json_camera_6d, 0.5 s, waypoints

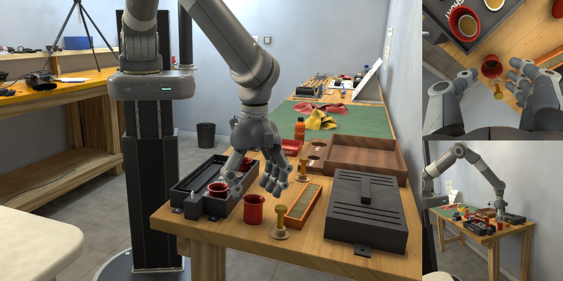R 103 112 802, 4 95 32, 92 -16 37, 63, tips 0 -44 176, 30 43 178, 0 42 178, -30 42 178. Base. Camera 440, 0 -95 -30
{"arm": {"position": [0.103, 0.112, 0.802], "rotation": [-0.402, -0.276, 0.873, 0.915, -0.159, 0.371], "gripper": 0.063, "thumb": [0.000, -0.044, 0.176], "index": [0.030, 0.043, 0.178], "middle": [0.000, 0.042, 0.178], "ring": [-0.030, 0.042, 0.178]}, "base": [0.000, 0.000, 0.000]}

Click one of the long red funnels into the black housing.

{"arm": {"position": [0.102, 0.133, 0.809], "rotation": [-0.401, -0.276, 0.874, 0.915, -0.159, 0.370], "gripper": 0.064, "thumb": [0.000, -0.044, 0.176], "index": [0.030, 0.043, 0.179], "middle": [0.000, 0.043, 0.178], "ring": [-0.030, 0.042, 0.178]}, "base": [0.000, 0.000, -0.001]}
